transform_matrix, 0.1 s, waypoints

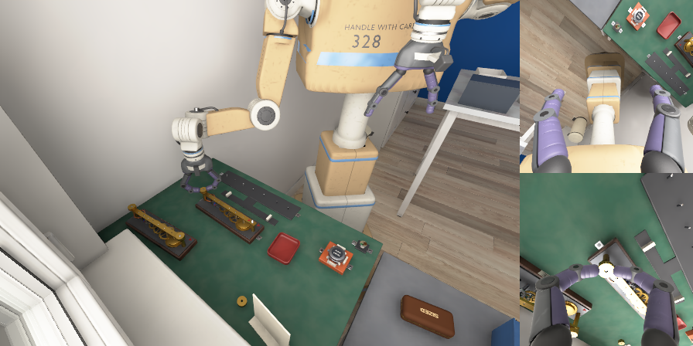R 212 -554 890, -1 0 -100, -16 99 1, 18, tips 0 -18 129, 0 17 130. L 283 -29 1191, 0 0 -100, 0 -100 0, 126, tips 0 75 146, 0 -74 147. Base. Camera 800 -383 1448, -77 2 -64, 5 100 -2
right matrix: -0.987 -0.158 -0.012 0.212 -0.158 0.987 0.004 -0.554 0.011 0.005 -1.000 0.890; gripper: 0.018; thumb: 0.000 -0.018 0.129; index: 0.000 0.017 0.130
left matrix: 1.000 0.000 -0.001 0.283 0.000 -1.000 0.001 -0.029 -0.001 -0.001 -1.000 1.191; gripper: 0.126; thumb: 0.000 0.075 0.146; index: 0.000 -0.074 0.147
base: 0.000 0.000 0.000

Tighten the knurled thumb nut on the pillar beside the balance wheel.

right matrix: -0.945 0.326 -0.009 0.212 0.326 0.945 0.007 -0.555 0.011 0.004 -1.000 0.890; gripper: 0.003; thumb: 0.000 -0.009 0.125; index: 0.000 0.004 0.123
left matrix: 1.000 0.000 0.000 0.283 0.000 -1.000 0.000 -0.029 0.000 0.000 -1.000 1.191
